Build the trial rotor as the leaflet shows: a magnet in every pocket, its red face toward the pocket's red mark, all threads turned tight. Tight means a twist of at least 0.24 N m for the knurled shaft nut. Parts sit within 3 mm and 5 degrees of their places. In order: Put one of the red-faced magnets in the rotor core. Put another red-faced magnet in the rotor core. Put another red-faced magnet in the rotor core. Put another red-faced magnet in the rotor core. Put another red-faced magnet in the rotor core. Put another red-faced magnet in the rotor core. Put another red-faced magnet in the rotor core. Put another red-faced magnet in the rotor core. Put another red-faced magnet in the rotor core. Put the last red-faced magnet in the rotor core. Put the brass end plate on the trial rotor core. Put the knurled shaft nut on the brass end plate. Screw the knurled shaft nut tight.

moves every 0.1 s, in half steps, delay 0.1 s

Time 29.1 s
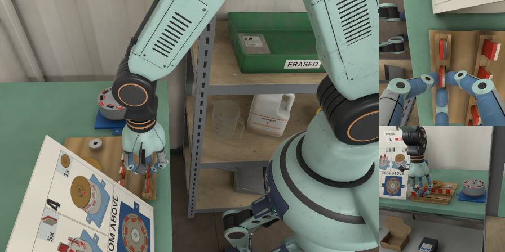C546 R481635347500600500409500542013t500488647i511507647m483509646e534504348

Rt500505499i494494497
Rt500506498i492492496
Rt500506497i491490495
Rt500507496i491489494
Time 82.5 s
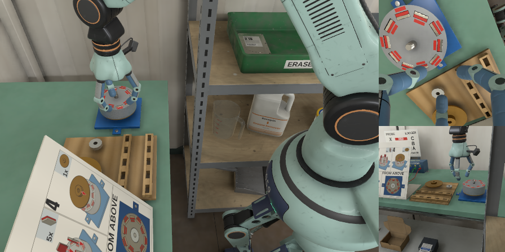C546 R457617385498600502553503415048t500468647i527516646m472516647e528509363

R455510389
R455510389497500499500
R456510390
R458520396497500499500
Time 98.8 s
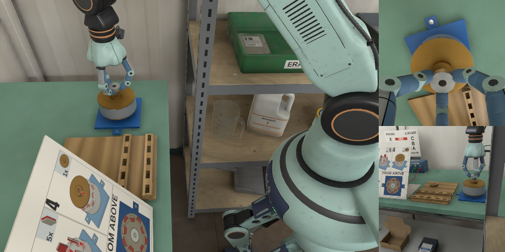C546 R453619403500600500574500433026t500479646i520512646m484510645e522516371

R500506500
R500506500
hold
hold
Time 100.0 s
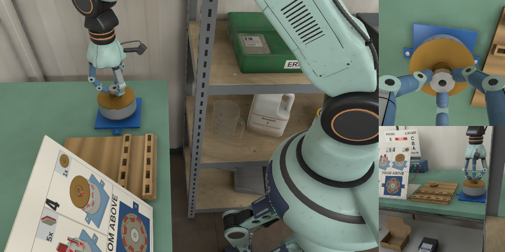C546 R452620404500600500459500409026t500479646i520511646m484510645e522517371

R503500501500608500500
R503502501499608498500
R503502501499608498500
R504500501500608500500t501515493i481488489m513491493
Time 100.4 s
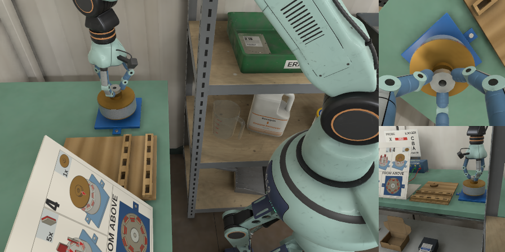C546 R452620404500600500405500468026t500479646i520511646m484510645e522517372

R504500499500608500500
R504502499500608500500
R504502499500610500500
R504500499500610500500
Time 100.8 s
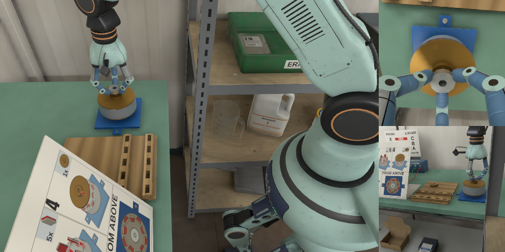C546 R453620404500600500412500547026t500479646i520512646m484510645e522517372

R501500497500610500500
R501500497500608500500t501515493i481486488m514490492
R501500497500608500500
R501502496499610498500
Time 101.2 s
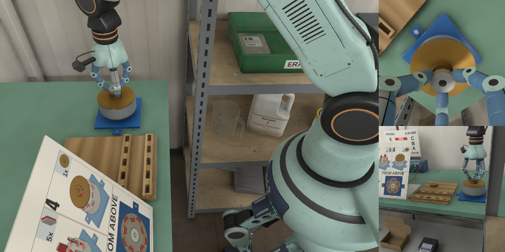C546 R454620404500600500474500596026t500479646i520511646m484510645e522516372

R501500496499608498500
R499500496502608499500
R499502496502608499500t501516493i480486489
R499500496500610500500
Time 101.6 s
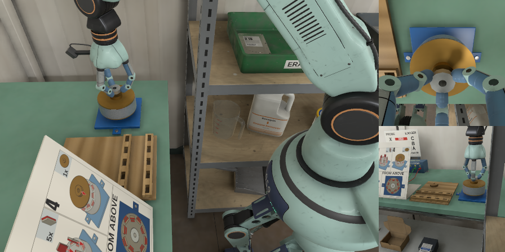C546 R454621403500600500553500585026t500479646i520511645m484510645e522516371

R497500499500608500500
R497502499500608500500
R497502499500608500500
R497500499500602500500
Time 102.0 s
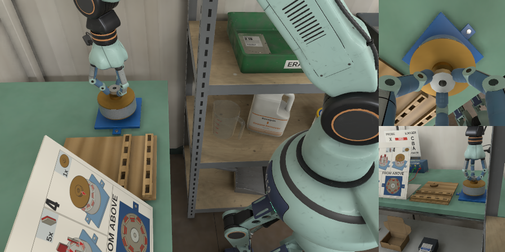C546 R453621403500600500598500519026t500479646i520511646m484510645e522517371

R497500499502562499500
R500500500502522499500
R500500500500504500500t501515493i481487489m513491493
hold
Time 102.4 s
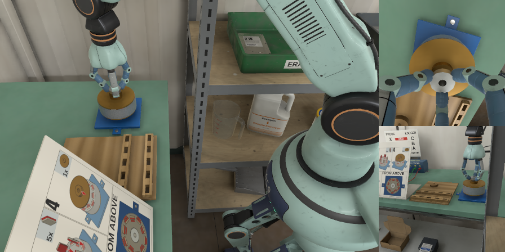C546 R453621403500600500598500481026t500479646i520511646m484510645e522517371

R500502500t501512495i485490492m510493495
Rt500504499i495496498m504498499
R500500500t500499500i501500500m499500500
Rt500497500i503501500m497501500
Rt500496500i503502500m496502500
hold
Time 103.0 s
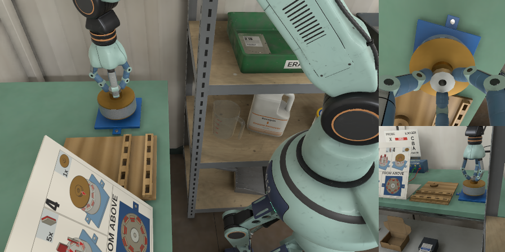C546 R453621403500600500598500481031t500476646i522512646m482511645e522517371

Rt500497500m497502500
Rm497502501
R500500500500492500500m497502501
R500500500500454500500t500499500
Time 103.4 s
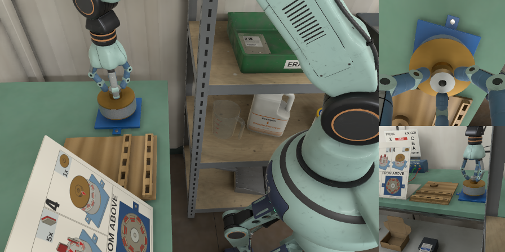C546 R453621403500600500598500481038t500473647i524514646m478513646e522517371

R501500502500414500500m498501500
R499500503500394500500
R499500503500392500500m499500500
R501498502500390500500
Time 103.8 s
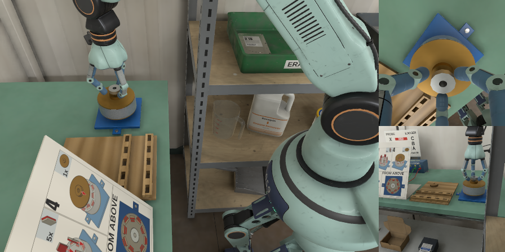C546 R453621403500600500594500534040t500472647i524514646m476514646e522517371

R501498502498390501500
R501500502498390501500
R501500502500392500500
R501500502500390500500
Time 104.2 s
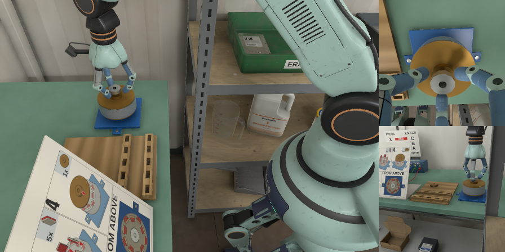C546 R453621403500600500538500592040t500472647i524514646m475514646e522517371

R500500500500392500500
R500500500500392500500
R500500500500392500500
R500500500498390501500
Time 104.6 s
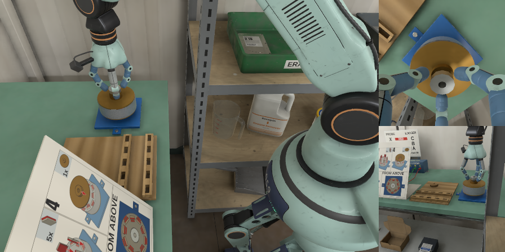C546 R453620403500600500459500591040t500472647i524514646m475514646e522517371

R500500500498392501500
R500500500500390500500
R500500500500390500500
R500500500500390500500
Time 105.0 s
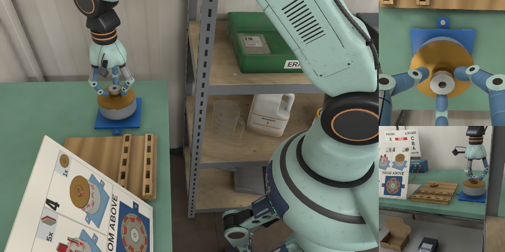C546 R453620403500600500405500532040t500472647i524514646m475514646e522517371

R500500500500392500500
R500500500500390500500
R500500500500390500500
R500500500500390500500
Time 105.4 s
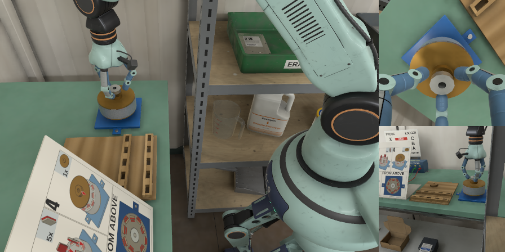C546 R453620403500600500412500452040t500472647i524514646m475514646e522517371

R500500500500390500500
R500500500500392500500
R500500500498390501500
R500500500498390501500
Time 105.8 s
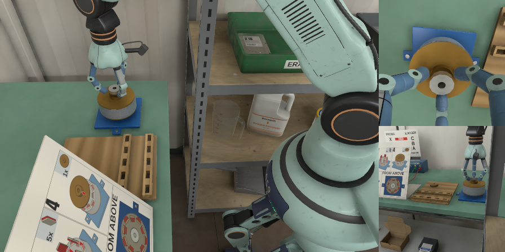C546 R453620403500600500476500403040t500472647i524514646m475514646e522517371

R500500500500390500500
R500500500501392502500
R500500500501398502500
R500498500500438500500
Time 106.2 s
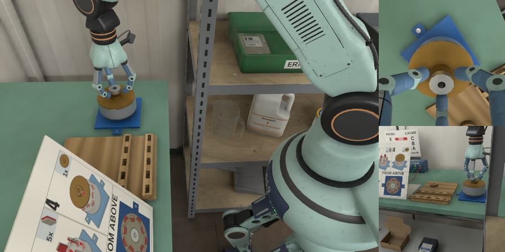C546 R453621403500600500555500417040t500472647i524514646m475514646e522517371

R500500500500478500500
hold
R500500500
Rt500505500i497498500m504498500
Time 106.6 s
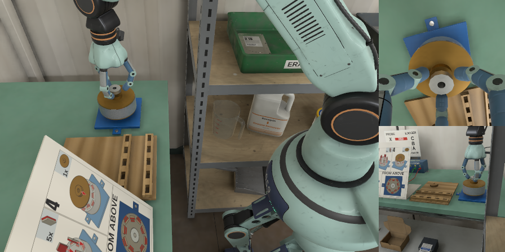C546 R453620403500600500577500436040t500472647i524514646m475514646e522517371

hold
Rt500505500i497498500
Rt500505500i497498500m504498500
Rt500501500i497498500
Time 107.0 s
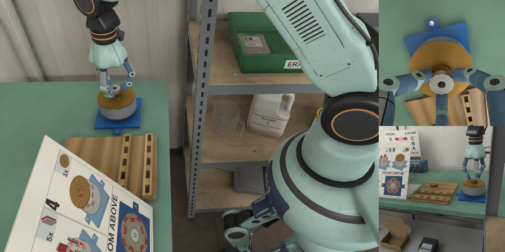C546 R453620403500600500577500436032t500477647i521512646m479512646e522517371

Rt500499500i496498501
Rt500510496i490495495m510494495
Rt500519492i480489489m520488489
R500500500500508500500t500522489i477487485m523486485
R500500500500546500500t500519491i479488488m521488488
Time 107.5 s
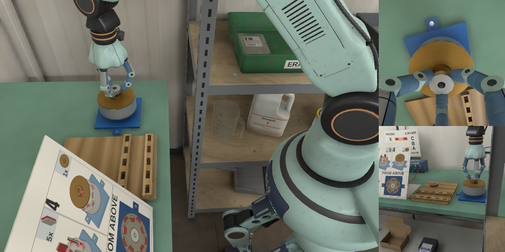C546 R453621404500600500576500435027t500479646i519511646m482511646e522517371

R500500500500588500500t500517492i481489489m519488489
R500498500500606500500t500516493i481490490m518488490
R500500500499610498500t500515493i482490490m517488490
R500500500499610498500
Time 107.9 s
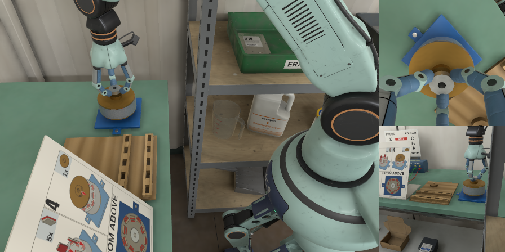C546 R453621404500600500522500402027t500479646i519510646m482511646e522517371

R500498500500608500500i482491490
R500500500500608500500
R500500500500610500500
R500500500500610500500m516488491
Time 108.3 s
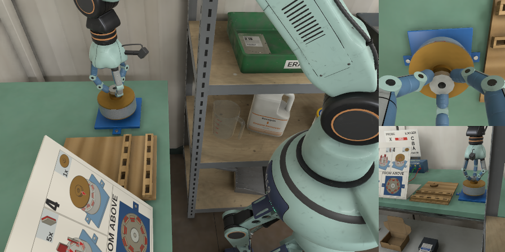C546 R453621403500600500444500417027t500479646i519511646m482511646e522517371

R500500500499610498500
R500500500499608498500
R500500500500608500500
R500500500500610500500
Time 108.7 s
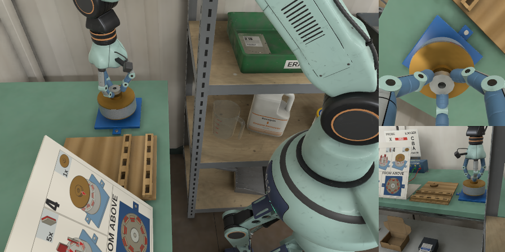C546 R453621403500600500401500485027t500479646i519511646m482511646e522517372

R500500500500610500500
R500500500500610500500
R500500500500610500500
R501500502500610500500
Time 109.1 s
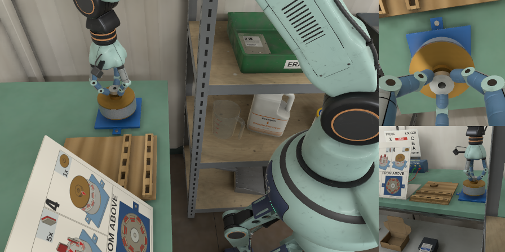C546 R453621403500600500422500563027t500479646i519511646m482511646e522517371

R500500500499610498500
R500500500499610498500
R502500499500608500500
R502498499502610499500
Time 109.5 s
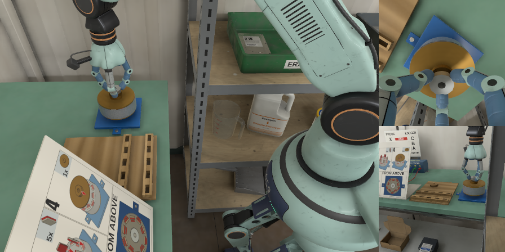C546 R453621403500600500494500600027t500479646i519511646m482511646e522517372

R502498499502608499500i482490490m516487490
R502500499500608500500
R502500499500608500500
R500500500500608500500
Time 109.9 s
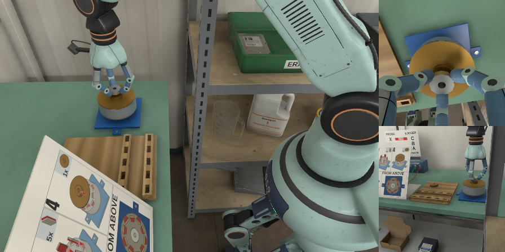C546 R453621403500600500569500573027t500479646i519510646m482511646e522517372

R500500500500610500500
R502498499502610499500
R500498500501602497500
R500500500500564500500
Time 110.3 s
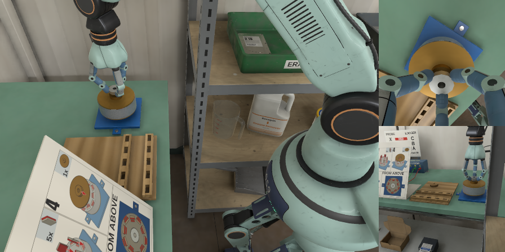C546 R453621404500600500600500499027t500479646i519510646m482511646e522517371

hold
Rt500513494i484492492m514488492
Rt500511495i487493494m511490494
Rt500508497i490495496m509492496
R499498498t500503499i497498499m503497499
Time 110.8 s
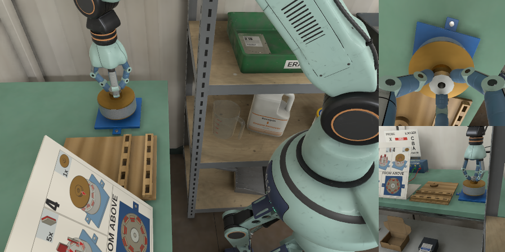C546 R453621404500600500598500481028t500478646i519511646m481511646e522517372

Rt500499500i501500500m500501500
Rt500497500i502501500m498502500
R500500500t500496500i503502500m496502500
hold
hold
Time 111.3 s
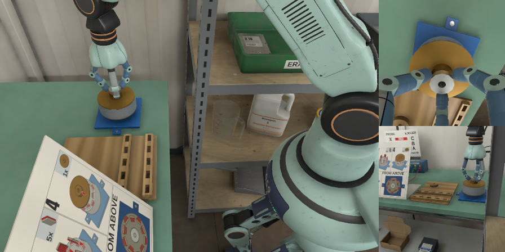C546 R453621403500600500598500481035t500475647i522512646m478513646e522517371

Rt500498500i501501500
Ri501501500m499501500
Ri501501500m499501500
R500500500500494500500t500499500m499501500
R500500500500456500500
R500500500500412500500
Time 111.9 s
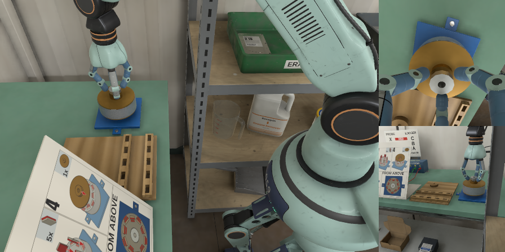C546 R453621403500600500598500483040t500472647i524514646m476514646e522517371

R500500500500394500500
R500500500500392500500
R500500500500390500500
R500500500500390500500
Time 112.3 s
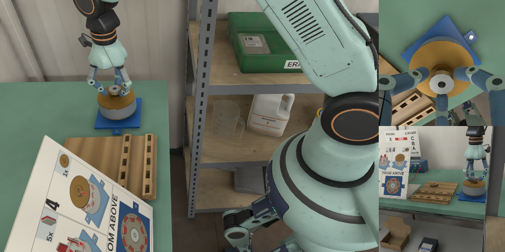C546 R453621403500600500585500552040t500472647i524514646m476514646e522517371

R500500500498390501500
R500500500498390501500
R500500500500390500500
R500500500500392500500
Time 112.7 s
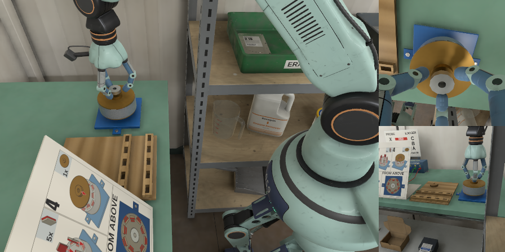C546 R453621403500600500519500598040t500472647i524514646m476514646e522517372

R500500500500394500500
R500500500500392500500
R500500500500390500500
R500500500498390501500
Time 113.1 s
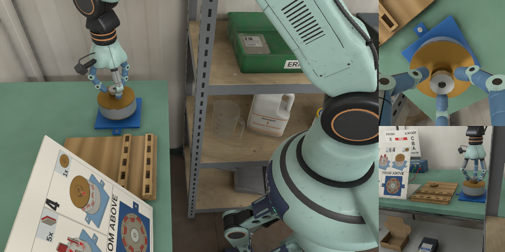C546 R453621403500600500441500581040t500472647i524514646m476514646e522517371

R500500500498392501500
R500500500500392500500
R500500500500390500500
R500500500500392500500
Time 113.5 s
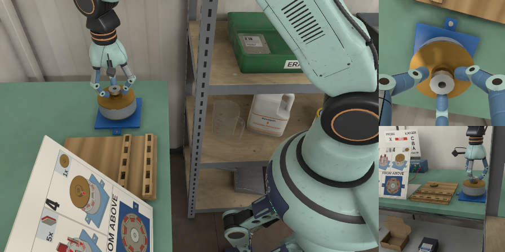C546 R453621403500600500401500511040t500472647i524514646m476514646e522517371

R500500500500392500500
R500500500500392500500
R500500500500392500500
R500500500500390500500
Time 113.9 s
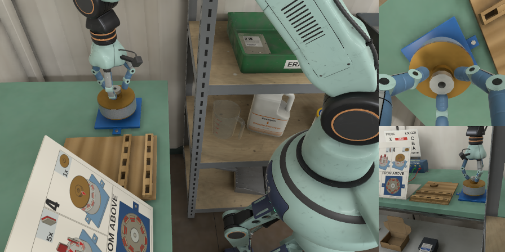C546 R453621403500600500424500436040t500472647i524514646m476514646e522517371

R500500500500390500500
R500500500498390501500
R500500500498390501500
R500500500501390502500
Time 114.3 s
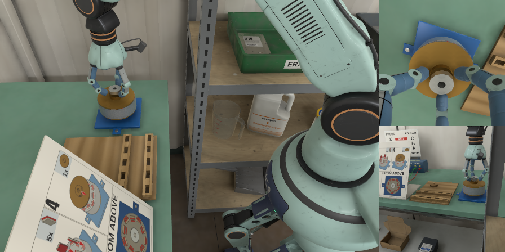C546 R453621403500600500495500400040t500472647i524514646m476514646e522517372

R500500500501392502500
R500500500500400500500
R500500500500436500500
hold
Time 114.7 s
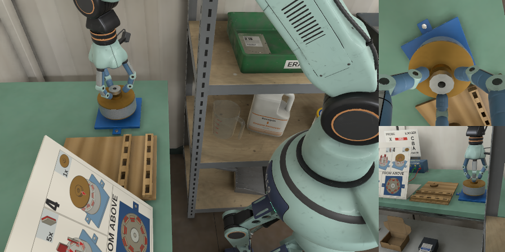C546 R453621403500600500569500427040t500472647i524514646m476514646e522517372

R500500500500496500500
hold
hold
Rt500505500i496498500m504497500
hold
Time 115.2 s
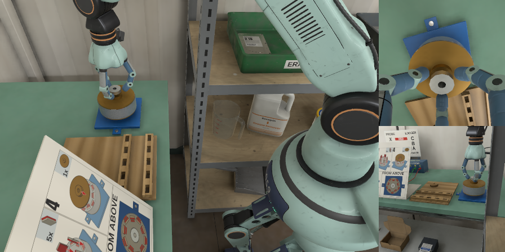C546 R453621403500600500576500435040t500472647i524514646m476514646e522517371

Rt500505500i496498500
Rt500505500i496498500m504498500
Rt500503499i497498499m503498499
Rt500511495i488493494m513493494
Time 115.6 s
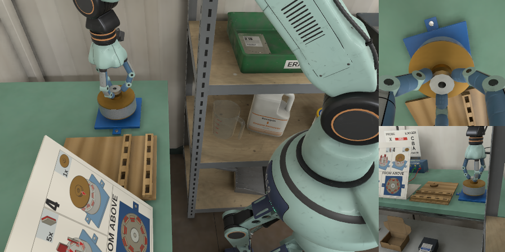C546 R453621403500600500576500435030t500477647i520512647m480511647e522517372

R502500499500508500500t500518491i479488488m521488488
R502500499500546500500t500518491i479488488m521488488
R502498499500588500500i480489489m520489489
R502498499500606500500m519489489
